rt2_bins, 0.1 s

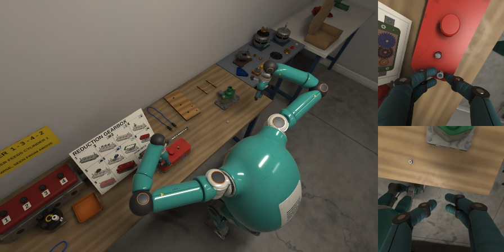R 303 -400 203, 0 1 -100, 23 -97 -1, 16, tips 0 -17 145, 12 16 147, -12 16 146. L 400 296 86, 0 0 -100, -95 -33 0, 15, tips 0 17 145, 12 -16 146, -12 -16 147. Base. Camera -86 577 1195, 42 -41 -81, -68 -73 2

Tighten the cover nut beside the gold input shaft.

0 128 128 128 128 128 128 223 128 128 128 128 128 128 128 128 128 128 128 127 128 126 171 244 128 128 128 128 128 128 128 128 128 128 128 128
